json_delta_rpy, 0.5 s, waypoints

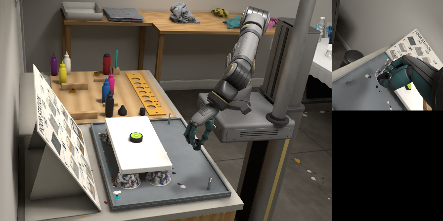R 373 434 152, 0 0 -100, 98 22 0, 14, tips 13 26 104, 18 53 105, 3 51 105. Base. Camera 769 1343 741, -27 -85 -45, -96 26 10

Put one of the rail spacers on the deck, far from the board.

{"arm": {"position": {"x": -43.3, "y": 44.5, "z": -52.8}, "rotation": {"roll": -0.1, "pitch": 0.0, "yaw": 2.9}, "grip": 0.00, "thumb": {"thumb_x": 1.7, "thumb_y": 13.8, "thumb_z": -4.6}, "index": {"index_x": -0.6, "index_y": -9.1, "index_z": -3.0}, "middle": {"middle_x": 0.3, "middle_y": -4.4, "middle_z": -1.7}}, "base": {"forward": 0.2, "left": -0.2, "turn_left": 0.0}}
